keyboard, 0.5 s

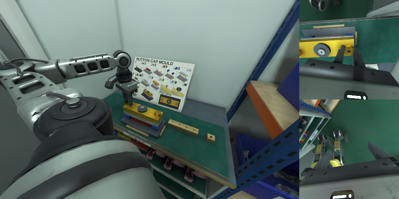R 294 199 -258, 0 100 0, 53 0 -85, 110. L -108 305 409, 0 100 0, -71 0 70, 27. Base. Head 58 35. Camera 1252, 0 58 82, 100 0 0

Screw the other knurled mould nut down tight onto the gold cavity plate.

L> q38 z13
